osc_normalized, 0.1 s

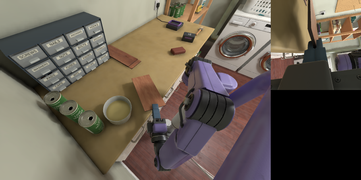R 135 283 58, 77 -64 -2, 2 -1 100, 4. Camera 35 493 501, 44 -38 -82, -65 -76 0

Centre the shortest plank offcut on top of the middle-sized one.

[0.110, -0.084, 0.041, 0.003, 0.017, 0.040, 1.00]
